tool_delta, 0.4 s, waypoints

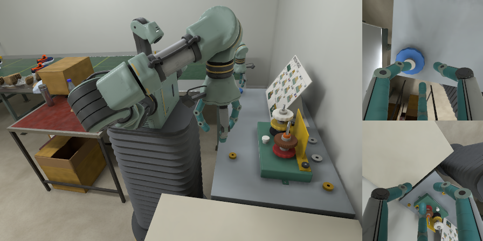R 67 332 459, 0 100 0, -6 0 100, 52, tips 0 -34 146, 30 17 146, -29 17 146. L 340 654 1424, -1 100 -1, 52 0 -86, 53, tips 0 34 147, 30 -18 147, -30 -18 147. Base. Camera 736, -5 54 84, 100 10 0

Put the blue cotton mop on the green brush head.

R500499500500500499499t500502500i500500500m500500500 L514466520500501499501t500500500i500500500m500500500 B500500501
